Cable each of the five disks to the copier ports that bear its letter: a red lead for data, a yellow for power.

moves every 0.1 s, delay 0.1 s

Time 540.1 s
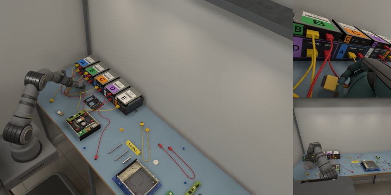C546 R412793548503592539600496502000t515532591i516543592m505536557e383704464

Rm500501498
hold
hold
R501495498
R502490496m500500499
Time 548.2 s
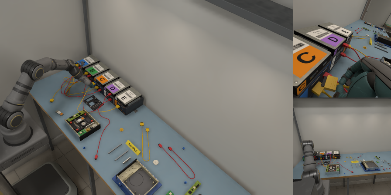C546 R434780543529589535571505429000t515532591i516543592m505538552e375700480

hold
R503500502
Rm500500501
hold
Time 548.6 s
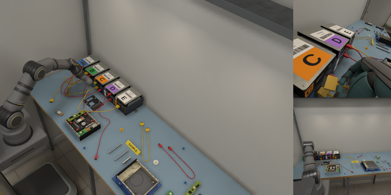C546 R435780545529589535571505429000t515532591i516543592m505537553e376702481

hold
R501500500
R502500500i501494496m500500499
R503500501t500506497
R504500501t501506497
R504500502
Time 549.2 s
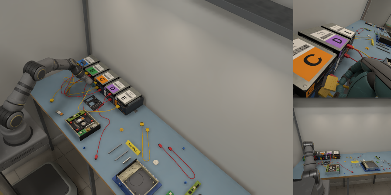C546 R436781545529589535571505429000t515532591i516543592m505537553e376703481

R504500502
R504499502500501500500t501507497m500501500
R503499501500503500500i502493496
R502498500501508500500
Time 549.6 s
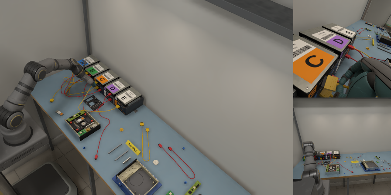C546 R437781546529589535571505429000t515532591i516543592m505537553e377704482

R501498501501514500500t501506497i502494496
R501499501501520500500t501507497i502493496
R500499503500523500500t501508496i501492495
R499499505500523500500
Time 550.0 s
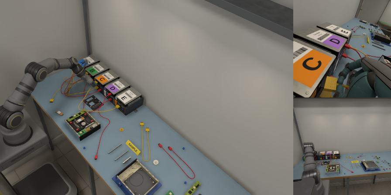C546 R437780546532589532562505422000t515532591i520542592m505538553e377706483

R499500506499522500500t501509495
R499500506i502491494
R501501506
R502501505
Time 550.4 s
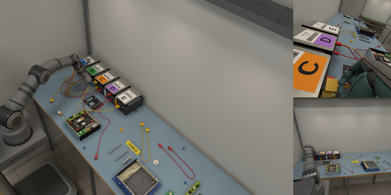C546 R436780547539589524544505410000t513532591i516543592m505538553e377716489

R503500504500500500500
hold
hold
hold
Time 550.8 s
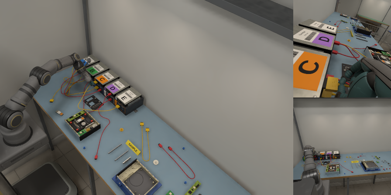C546 R436780548539589522541504409000t513534590i516542591m505538553e377718490

R505500505t503508496i502491494
R506500506t504511494i503488492
R507500507t504512493i503488491
R508500508i503487491
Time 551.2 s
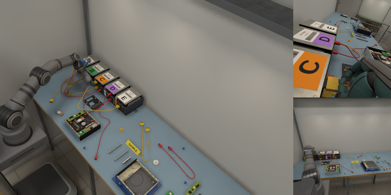C546 R436780548539589522541504409000t513535590i516543591m505538553e377719490

hold
R508501507501499500500
hold
hold
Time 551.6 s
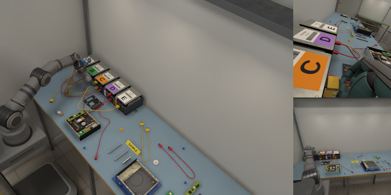C546 R436780548539589522541504409000t512537589i516544591m505538553e378721490

hold
R506499505
hold
hold
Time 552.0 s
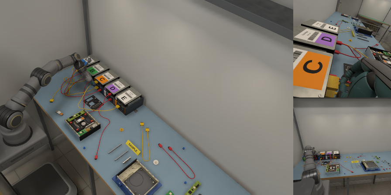C546 R436780549539589523542505409000t512537589i516544591m505538553e378721490

R504499502
R503500501
R502500501t504505497i502491495m500500501
R502500500t503497500i500501499m500499504
Rt503491501i499508500m500499505
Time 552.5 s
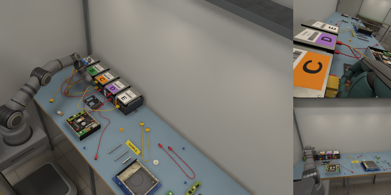C546 R436780549539589523542505409000t512536589i516543591m505538553e378720490

R501499500t502490501i499510500m500499507
R499494498t503490502i499510501
R497488497t503491503i499505501m500500504
R493478493t504492503i500500501
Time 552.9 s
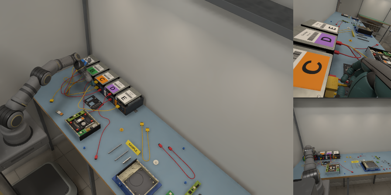C546 R436780548539589523542505409004t513528589i515554591m505537561e377719490

R490468489t504492502i500501500
R487462486t501497500
R486461485t499501499e489465485
R489468487t498503499
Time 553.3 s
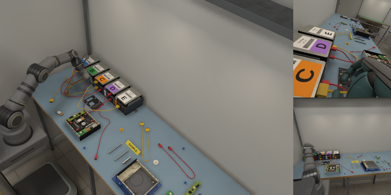C546 R433771546539589523542505409012t516521591i515555592m505537562e376711487

R492476490t499503500
R496486494
hold
hold
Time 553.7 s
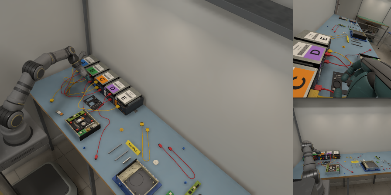C546 R431764543539589523542505409009t515524591i515555592m505537562e373704483

R500499499
hold
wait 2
B500496500
B500490500
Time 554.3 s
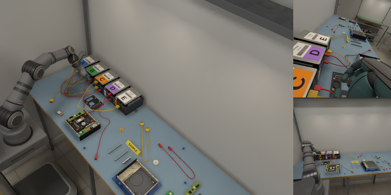C546 R430764543539589523542505409009t515524591i515555592m505537562e373703483

B500482500
B499475500
B499467500
B499460500
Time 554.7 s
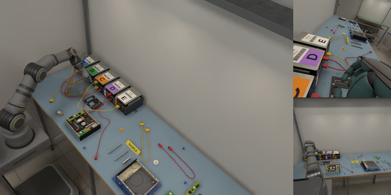C546 R436764537539589523542505409009t515524591i515555592m505537562e378703479

B499453500
B499447500
B499441501
B499436501
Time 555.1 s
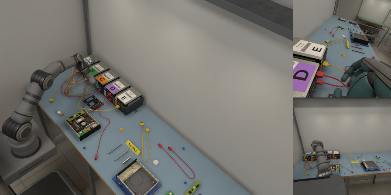C546 R449764524539589523542505409009t515524591i515555592m505537562e390703466

B498432500
B498429500
B498426500
B499423501
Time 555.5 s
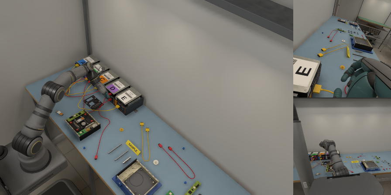C546 R468764504539589523542505410009t515524591i515555592m505537562e409703447

B498421500
B498421501
B498422500
B499423501
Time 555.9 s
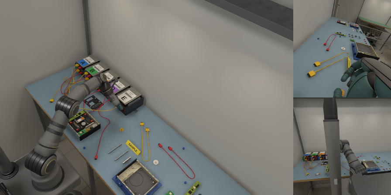C546 R490764482539589523542505410009t515524591i515555592m505537562e431703425

B498424500
B498426500
B498430500
B499434501
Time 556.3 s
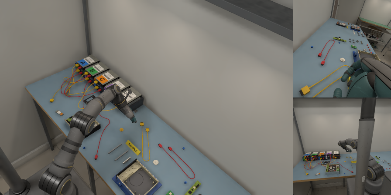C546 R512764461539589523542505410009t515524591i515555592m505537562e452703403

B499438501
B499443500
B499450500
B499456500
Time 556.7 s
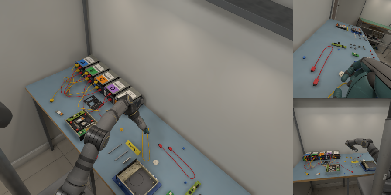C546 R529764444539589523543505410009t515524591i515555592m505537562e470703386

B499463500
B499470500
B499477500
B500485500
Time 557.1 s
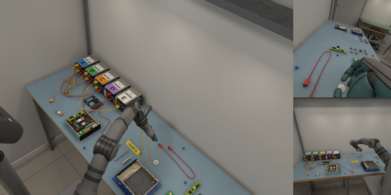C546 R540764433539589523543505410009t515524591i515555592m505537562e482703373

B500493500
hold
hold
hold
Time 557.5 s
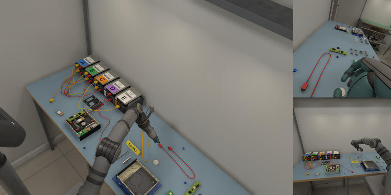C546 R541764432539589523543505410009t515524591i515555592m505537562e484703372

hold
R506496499500497500500
R513491498500494500500
R527481496500487499500
R541471495500480499500
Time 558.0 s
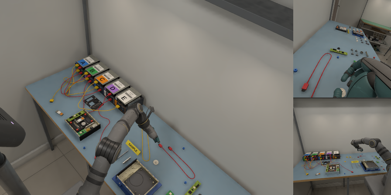C546 R542763432538589524544505411009t515524591i515555592m505537562e484703371

R554461493499472499500
R563456492499467499500
R564456492499464498500
R562460492500462497500
